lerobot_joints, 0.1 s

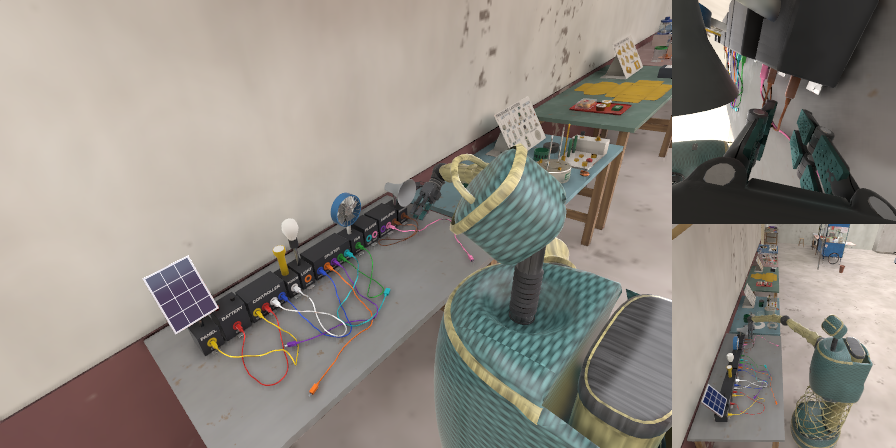R joints 99 52 40 37 0 -102 -32, 804 -641 57, -5 85 -52, 3 -52 -85, 30. Torso joints 546. Base. Camera -153 532 976, 68 -51 -52, -66 -74 -14
{"j1.pos": 98.8, "j2.pos": 52.0, "j3.pos": 39.6, "j4.pos": 36.7, "j5.pos": 0.3, "j6.pos": -102.0, "j7.pos": -31.9, "grip.pos": 27, "t1.pos": 545.6, "forward.pos": 0.0, "left.pos": 0.0, "turn_left.pos": 0.0}

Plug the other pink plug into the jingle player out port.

{"j1.pos": 105.5, "j2.pos": 53.1, "j3.pos": 35.3, "j4.pos": 44.4, "j5.pos": -9.8, "j6.pos": -103.6, "j7.pos": -38.9, "grip.pos": 27, "t1.pos": 545.7, "forward.pos": 0.0, "left.pos": 0.0, "turn_left.pos": 0.0}
